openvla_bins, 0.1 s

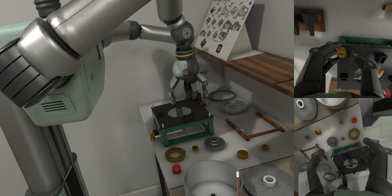R 155 -6 868, 17 91 39, -98 12 14, 99, tips 0 -59 145, 23 58 147, 0 58 147, -23 58 147. L 250 -15 1286, 17 91 39, 16 36 -92, 22, tips 0 17 144, 23 -12 145, 0 -23 147, -23 -12 145. Base. Camera 1448, -17 -91 -38

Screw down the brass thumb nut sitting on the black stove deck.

128 128 128 128 128 128 201 128 128 128 128 128 128 128 128 128 128 128 128 128 128 129 127 126 127 14 128 129 129 128 128 128 128 128 128 128 128 128 128 128 128
